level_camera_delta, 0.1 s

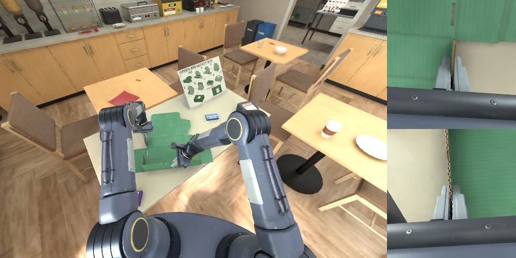R -111 729 386, -61 79 -6, -14 -2 99, 3. L -296 737 557, 3 97 -24, -99 0 -14, 3. Base. Camera 780, 0 75 66, 100 0 0

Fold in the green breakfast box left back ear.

R500500500500500499497 L502494491516500502502 B500500500
